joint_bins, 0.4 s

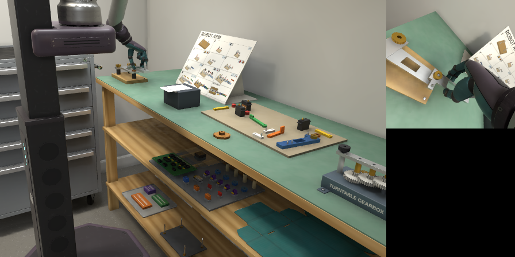R joints -39 72 30 75 -92 56 112, 466 444 938, 1 -12 -99, 100 2 1, 24, tips 15 25 124, 24 65 125, 7 65 125, -10 43 56, -22 42 51. Torso joints 876. Base. Camera -306 -1202 1301, 53 77 -36, 83 -55 4

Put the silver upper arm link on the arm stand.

127 131 127 125 127 127 129 26 128 128 128 128 128 128 128 128 128 128 128 128 128 128 128 128 128 128 128
